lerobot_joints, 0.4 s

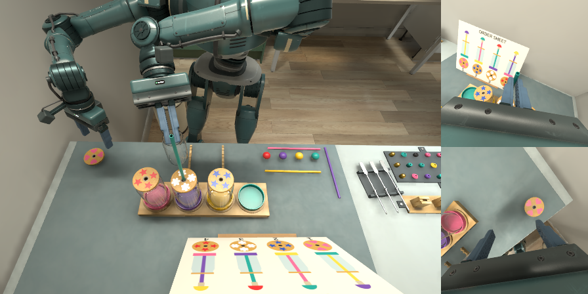R joints 71 57 -66 105 74 -95 59, 483 -291 164, 17 -4 -98, -26 -97 0, 86. L joints 122 -1 -109 89 -112 97 -68, 545 9 358, 76 42 -50, 48 -88 0, 6. Torso joints 415. Base. Camera 770 156 726, -52 -11 -84, -24 97 2
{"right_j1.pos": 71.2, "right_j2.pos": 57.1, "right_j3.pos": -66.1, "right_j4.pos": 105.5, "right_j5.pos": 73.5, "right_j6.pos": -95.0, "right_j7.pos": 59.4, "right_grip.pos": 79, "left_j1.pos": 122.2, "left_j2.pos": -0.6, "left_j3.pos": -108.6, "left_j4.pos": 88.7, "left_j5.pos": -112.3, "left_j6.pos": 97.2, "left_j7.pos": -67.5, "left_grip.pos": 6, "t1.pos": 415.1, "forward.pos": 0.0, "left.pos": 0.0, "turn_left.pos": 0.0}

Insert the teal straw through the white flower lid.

{"right_j1.pos": 71.2, "right_j2.pos": 57.1, "right_j3.pos": -66.2, "right_j4.pos": 105.4, "right_j5.pos": 73.5, "right_j6.pos": -95.0, "right_j7.pos": 59.4, "right_grip.pos": 79, "left_j1.pos": 118.4, "left_j2.pos": -1.5, "left_j3.pos": -111.6, "left_j4.pos": 90.5, "left_j5.pos": -115.0, "left_j6.pos": 96.1, "left_j7.pos": -62.7, "left_grip.pos": 0, "t1.pos": 415.0, "forward.pos": 0.0, "left.pos": 0.0, "turn_left.pos": 0.0}
